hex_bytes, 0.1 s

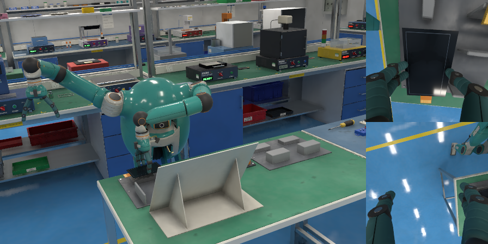R -680 501 1622, 1 100 -1, 96 0 27, 126, tips 0 -75 146, 12 74 147, -12 74 147. L -216 754 1563, -1 100 1, 48 2 -88, 75, tips 0 46 146, 12 -46 147, -12 -46 147. Base. Camera 824, -2 33 94, 100 5 0

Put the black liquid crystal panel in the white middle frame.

80080080080080080000080080080080080080080080080091582D7B980080080084F800800800800800800800800800800800800
